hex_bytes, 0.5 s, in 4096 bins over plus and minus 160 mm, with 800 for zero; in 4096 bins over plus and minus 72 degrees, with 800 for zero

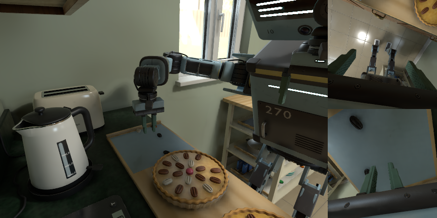R -62 341 640, 0 100 1, -94 0 -35, 25. L 352 161 417, 0 100 0, -63 0 78, 110. Base. Camera 413, 0 37 93, 100 1 0

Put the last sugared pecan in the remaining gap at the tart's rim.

3A29059347FF8008D1C66800800800800800800000800800800
